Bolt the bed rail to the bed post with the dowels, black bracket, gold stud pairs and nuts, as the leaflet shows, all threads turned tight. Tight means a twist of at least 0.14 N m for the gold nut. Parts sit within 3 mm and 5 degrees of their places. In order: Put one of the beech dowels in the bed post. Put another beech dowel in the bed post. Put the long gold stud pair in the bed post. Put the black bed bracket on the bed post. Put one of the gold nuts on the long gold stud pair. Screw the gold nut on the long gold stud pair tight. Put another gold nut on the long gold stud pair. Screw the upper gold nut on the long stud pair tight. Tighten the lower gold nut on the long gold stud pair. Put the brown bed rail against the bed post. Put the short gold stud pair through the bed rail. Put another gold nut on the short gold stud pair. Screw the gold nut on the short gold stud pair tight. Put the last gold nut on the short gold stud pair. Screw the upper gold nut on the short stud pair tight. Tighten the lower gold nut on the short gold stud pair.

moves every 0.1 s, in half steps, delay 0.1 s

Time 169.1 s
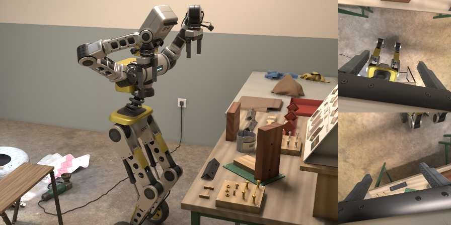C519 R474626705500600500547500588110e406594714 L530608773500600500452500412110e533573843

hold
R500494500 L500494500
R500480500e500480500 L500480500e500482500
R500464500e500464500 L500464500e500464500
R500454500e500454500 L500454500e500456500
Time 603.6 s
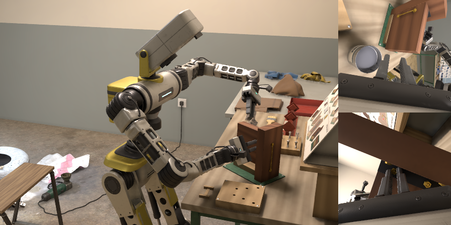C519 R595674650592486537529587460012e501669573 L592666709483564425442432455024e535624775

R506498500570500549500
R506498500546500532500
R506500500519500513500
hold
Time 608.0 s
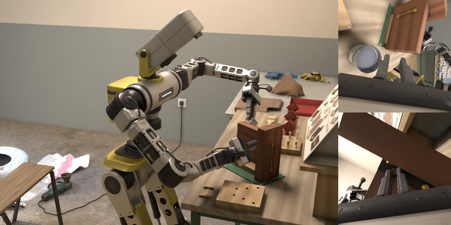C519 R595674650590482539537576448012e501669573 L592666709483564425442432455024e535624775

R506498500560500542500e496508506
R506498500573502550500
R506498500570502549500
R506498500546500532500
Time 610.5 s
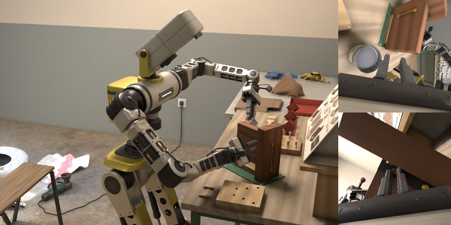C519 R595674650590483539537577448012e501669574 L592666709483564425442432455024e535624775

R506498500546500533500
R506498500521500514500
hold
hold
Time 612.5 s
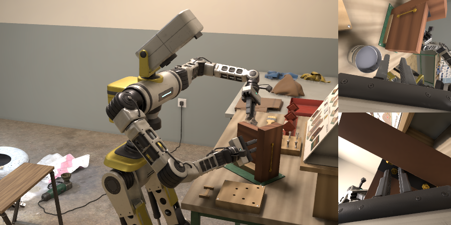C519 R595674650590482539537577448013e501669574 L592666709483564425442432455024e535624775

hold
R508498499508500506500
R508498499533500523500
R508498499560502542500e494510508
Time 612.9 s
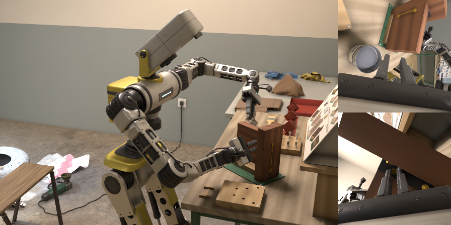C519 R595674650590483539537577448012e500669574 L592666709483564425442432455024e535624775

R508498499575502551500e496508508
R506498500575502550500e500506506
R507498502550502532500
R507500502521502514500
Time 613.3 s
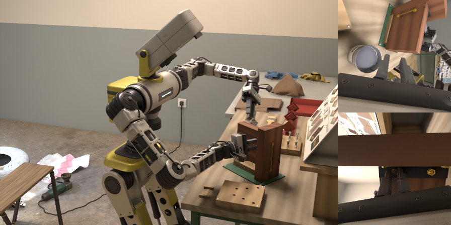C519 R595674649594496534508599489013e499671574 L592666709483564425442432455024e535624775

hold
hold
R505500503486500490510
R506500504467500477505
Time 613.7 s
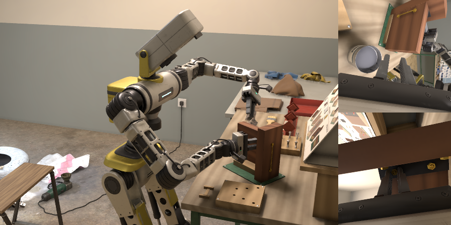C519 R595674649594499534502600496013e499671574 L592666709483564425442432455024e535624775

R506500504459500471500
R507502502462500472500
R508502499476502483500
R508502499492502494489
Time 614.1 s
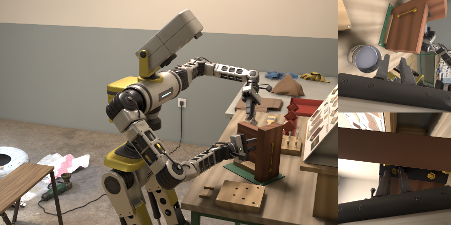C519 R595673650593490536522593471018e499671574 L592666709483564425442432455024e535624775

hold
hold
hold
R509498501538500526500e503498503
R509498501565500546500e503498503
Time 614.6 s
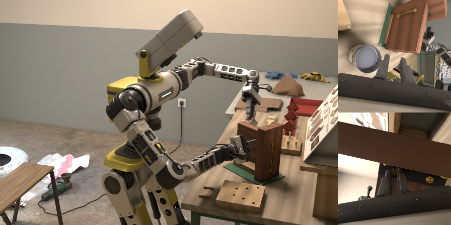C519 R595674649593488535524591466012e499671574 L592666709483564425442432455024e535624775

R507498502553500535500
hold
R507500502
hold
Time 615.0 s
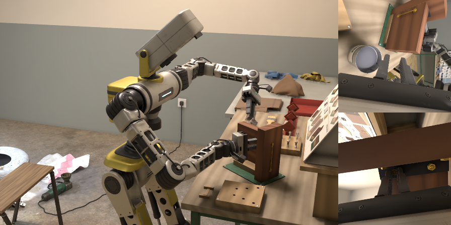C519 R595674649594498534504600495012e499671574 L592666709483564425442432455024e535624775

R502502499500500500500
hold
hold
hold
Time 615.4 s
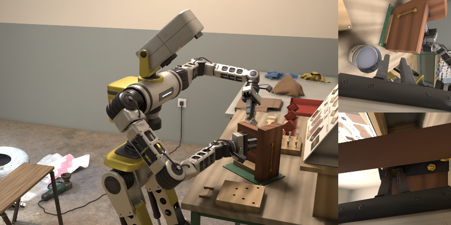C519 R595674649594498534504600494012e499671574 L593666709483564425442432455024e535624776

R500500500500500500500
hold
hold
hold
R500500500503500501510
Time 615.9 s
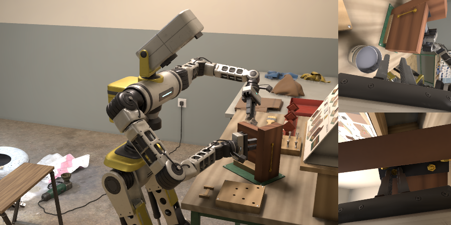C519 R595674649594498534505600493012e499671574 L593666709483564425442432455024e535624775

R500500500503500501506
hold
R498500501503500501500
R494500500506502504500
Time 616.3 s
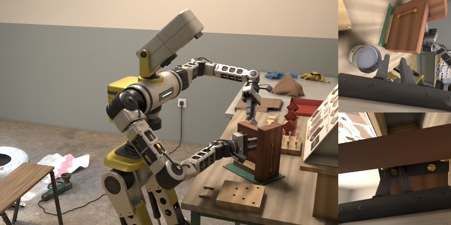C519 R595674649594498534504600495018e499671574 L593666709483564425442432455024e535624775

R481502500
R465504503
R461506504
R466504507
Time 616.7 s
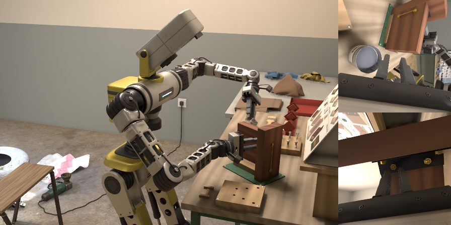C519 R590674650594499534502600497018e496672573 L593666709483564425442432455024e535624775

R478502505
hold
R498500501
hold
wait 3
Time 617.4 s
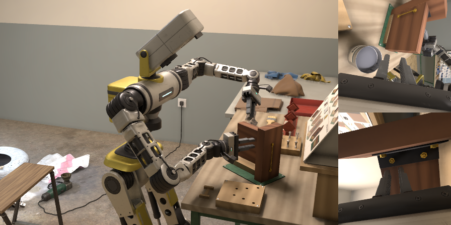C519 R586675650594499533502600497018e494674572 L593666709483564425442432455024e535624775

R501500502
hold
hold
R500502500497500499500
R499506498484500495500
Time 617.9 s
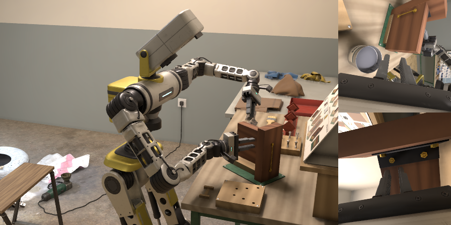C519 R586675651594499533502600497018e494674573 L593666709483564425442432455024e535624775

R498512494465500490500
R499518490444500482500
R499524490428500477500e524466482
R499524490420500473500e526462483
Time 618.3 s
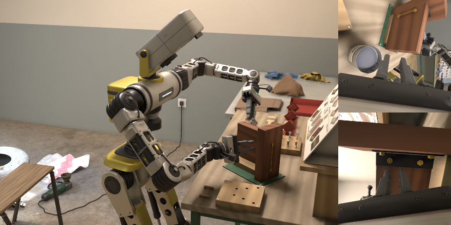C519 R586678649594500534512593466018e495671570 L593666709483564425442432455024e535624775

R499522490418500474500e525464486
R499520490418500474500e524466488
R497520490418500474500e525466492
R498520492418498474500e525466494
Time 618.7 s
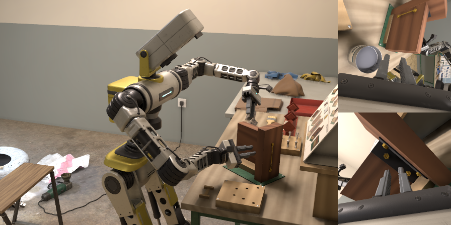C519 R586682647594501533528553420018e501663567 L593666709483564425442432455024e535623775

R498518492421498475500e524466496
R499518492421498475500e525466500
R500518494418498474500
R500518494418498474500
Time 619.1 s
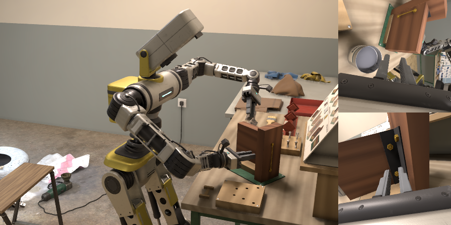C519 R585686645594502534534492406018e506656567 L593666709483564425442432455024e535623775

R500516494418498474500
R501516496418498474500
R503516497418496474500e528468516
R506516498420496473500e519482515
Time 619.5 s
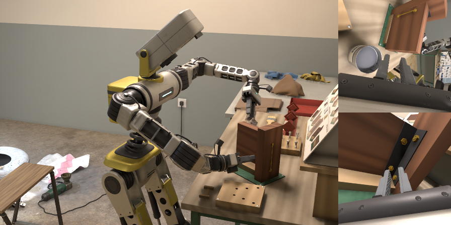C519 R585690644594503534527434430018e511650568 L593666709483564425442432455024e535623775

R508516499422498474500e513492513
R515514508432498478500e509504516
R525510513445498484500e511504520
R526506517468498491500
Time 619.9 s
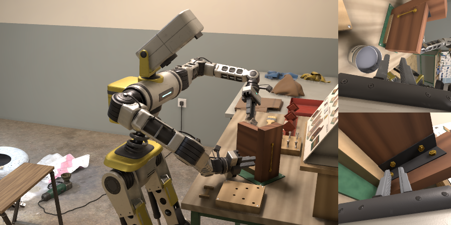C519 R588693645594504534513404476018e515648572 L593666709483564425442432455024e535624775

R522502516488500495500
R514502510497500499500
hold
hold
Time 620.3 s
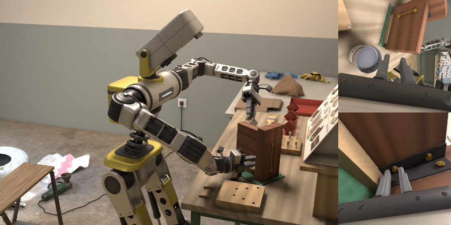C519 R592694648594504534510402486018e517648576 L593666709483564425442432455024e535624775

hold
R502498499511500509500
R503498501527500519500
R504498501543500530500
R505500503552500538500
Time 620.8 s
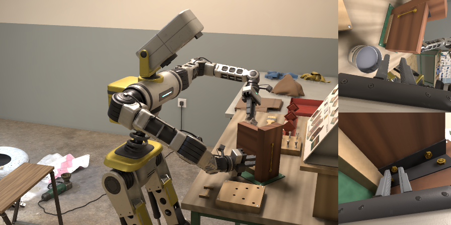C519 R592693648594508534516404476018e516648575 L593666709483564425442432455024e535624775

R505500503557500541500
R504500505554500537500
R506498504538500526500
R508498506519500515500
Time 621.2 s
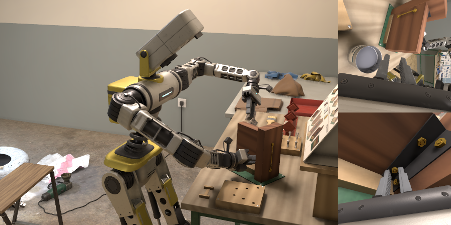C519 R593694648590520540541429443018e513649571 L593666709483564425442432455024e535624775

R508500504508500506500
R506498504
R503500503
R501500502500500500489
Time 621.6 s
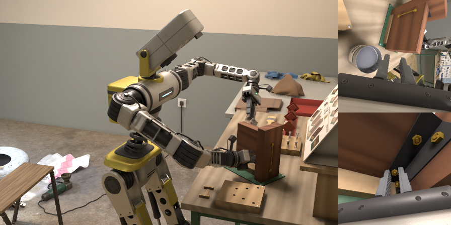C519 R595693649588522542545438436018e513649571 L593666709483564425442432455024e535624775

hold
hold
hold
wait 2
R502502499535500524500
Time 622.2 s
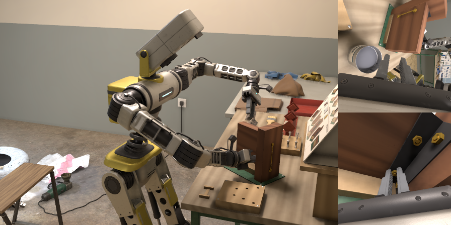C519 R595693650588521542545438436012e513649571 L593666709483564425442432455024e535624775

R502502499563500545500
R500502500551500536500
R500502500
hold
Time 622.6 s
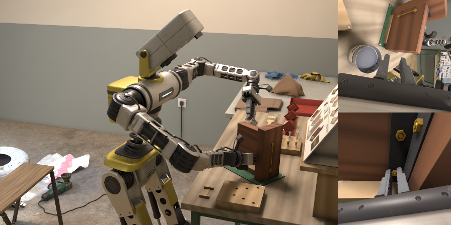C519 R595693650583526549555470422012e510652568 L593666709483564425442432455024e535624775

R500502500
hold
R500502500496500499500
R500502500487500492510
R499500503462500474504
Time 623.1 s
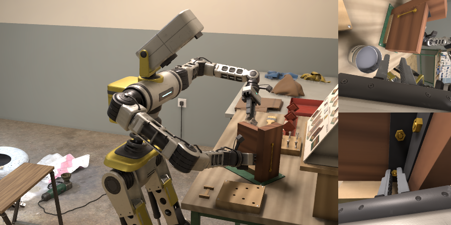C519 R595693650583526549555468423012e510652568 L593666709483564425442432455024e535624775

R501498502436500458500
R499496503425498449500
R499498503422500447500e530480534
R502502499422500447500
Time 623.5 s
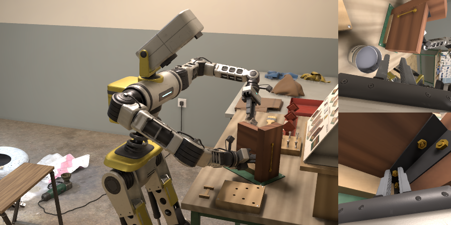C519 R595693650590518539537423448016e514649572 L593666709483564425442432455024e535624775

R501502497429500449500
R501502497456500468500
R500502500484500488491
hold
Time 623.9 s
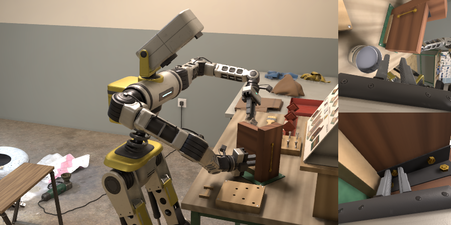C519 R595693650594505534510402486016e518648579 L593666709483564425442432455024e535623775

hold
hold
R500498500508500506500
R500498500533500525500
R500498500557500540500
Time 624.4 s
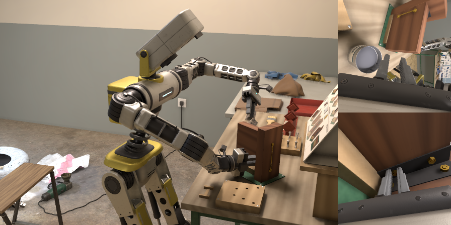C519 R595694650594507534513402483012e518648579 L593666709483564425442432455024e535623775

R500498500545500530500
hold
hold
R500500500484500488510
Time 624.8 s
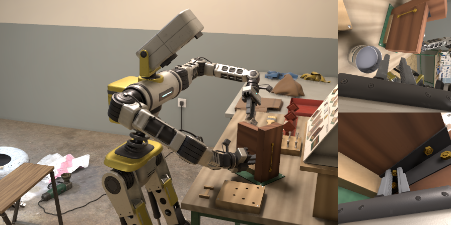C519 R595693650592514537529413460013e516648575 L593666709483564425442432455024e535623775

R501500502464500474503
R500500500456500468500e514496525
R500502500457500470500e509504520
R502500499473500481500
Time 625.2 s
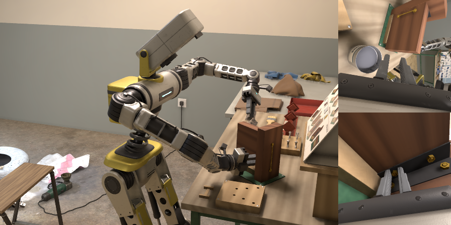C519 R595693650594506534512402483016e518647578 L593666709483564425442432455024e535623775

R502502499490500495491
hold
hold
hold
R502500499535502524500
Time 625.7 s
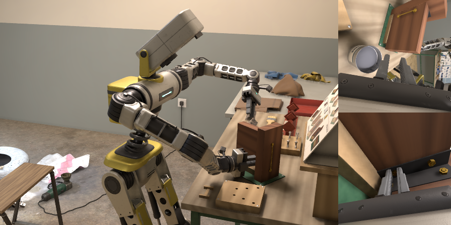C519 R595694650594504534507401491012e518648579 L593666709483564425442432455024e535623775

R502498499565502544500
R502498499553500535500
hold
hold
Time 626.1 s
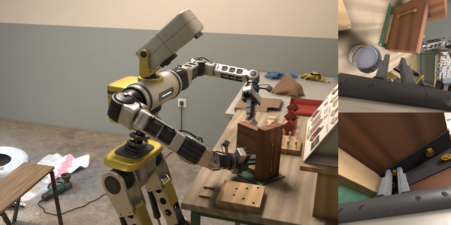C519 R595694650592513536527411463013e516648575 L593666709483564425442432455024e535623775

hold
R500498500503502501510
R501498502502502499505
R501498502502500499500
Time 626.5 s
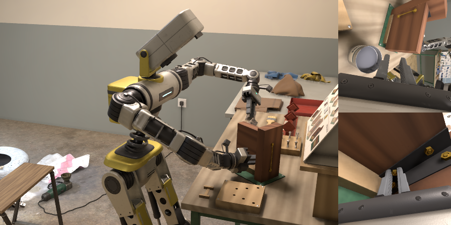C519 R595693649593513536527412461019e516648575 L593666709483564425442432455024e535623775

hold
R500502500
R493500498
R482496497
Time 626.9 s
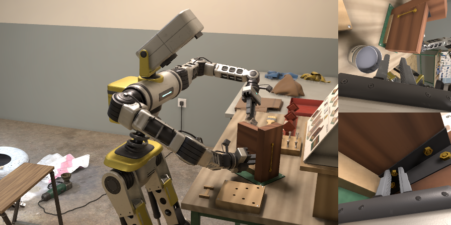C519 R595693650592513536528412461018e516649575 L593666709483564425442432455024e535623775

R465486496
R450476495
R437468487
R430462478
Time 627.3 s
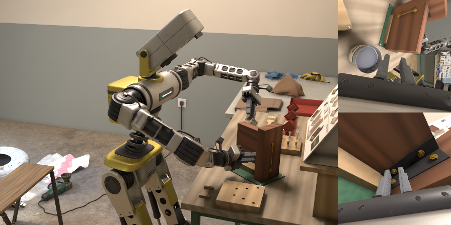C519 R586689649592513536528412461018e514647571 L593666709483564425442432455024e535623775

R427460469
R426460467500500500532
R440466471
R458476480e481482473
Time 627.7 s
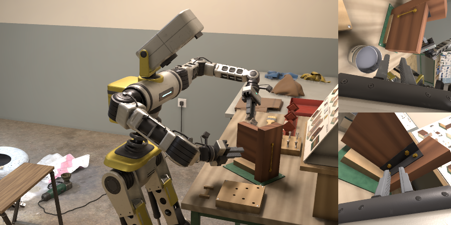C519 R571681642592514536528412461037e508642560 L593666709483564425442432455024e535623775

R478488490e492488488
hold
hold
hold
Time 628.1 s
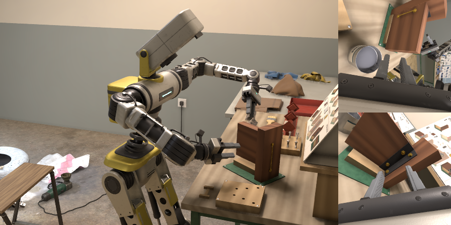C519 R567679640592513536528412461050e505639556 L593666709483564425442432455024e535623775

R500500500
hold
hold
hold
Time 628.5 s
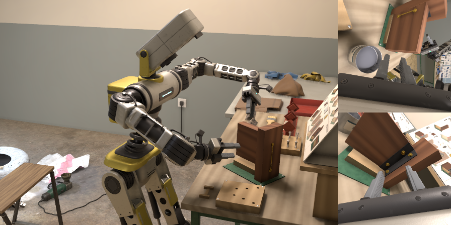C519 R567679640592513536528412461050e505640556 L593666709483564425442432455024e535623775

hold
hold
hold
hold
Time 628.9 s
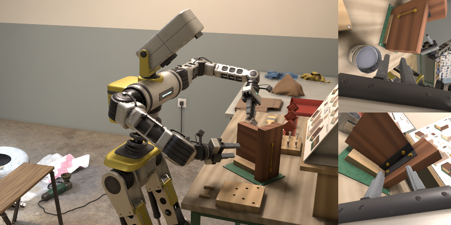C519 R567679640592513536528412461050e505640556 L593666709483564425442432455024e535623775

done
